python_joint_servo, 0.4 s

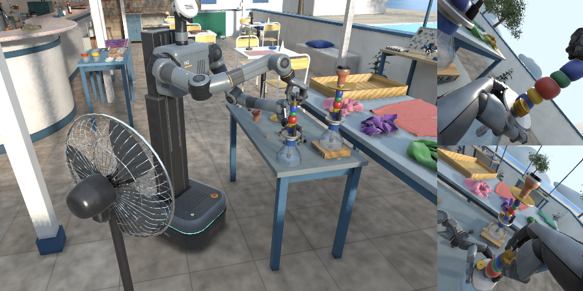R joints 74 29 -53 81 70 -69 17, 655 71 1020, -6 4 -100, 69 72 -2, 24, tips 16 25 123, 25 65 124, 6 65 123, -13 40 64. L joints 16 19 -10 84 91 -40 21, 647 81 843, 7 -99 -9, -99 -8 11, 80, tips 20 -1 126, 29 -105 124, 6 -88 125, -17 -97 121. Torso joints 621. Base. Camera 1142 -1258 1492, -51 73 -45, 83 56 -1
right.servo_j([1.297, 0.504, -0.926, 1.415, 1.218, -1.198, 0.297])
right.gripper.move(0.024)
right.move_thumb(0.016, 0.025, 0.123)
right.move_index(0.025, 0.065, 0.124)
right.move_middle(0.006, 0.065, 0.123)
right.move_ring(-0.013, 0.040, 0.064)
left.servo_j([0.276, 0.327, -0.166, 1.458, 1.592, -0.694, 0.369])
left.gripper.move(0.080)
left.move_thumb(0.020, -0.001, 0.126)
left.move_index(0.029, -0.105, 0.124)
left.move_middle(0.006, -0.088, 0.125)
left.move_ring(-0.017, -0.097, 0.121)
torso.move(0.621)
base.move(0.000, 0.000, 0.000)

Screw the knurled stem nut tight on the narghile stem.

right.servo_j([1.316, 0.439, -1.037, 1.501, 0.780, -1.470, 1.230])
right.gripper.move(0.008)
right.move_thumb(0.018, 0.041, 0.119)
right.move_index(0.024, 0.055, 0.121)
right.move_middle(0.006, 0.058, 0.120)
right.move_ring(-0.013, 0.040, 0.061)
left.servo_j([0.278, 0.326, -0.169, 1.450, 1.590, -0.695, 0.373])
left.gripper.move(0.065)
left.move_thumb(0.022, -0.041, 0.124)
left.move_index(0.025, -0.076, 0.129)
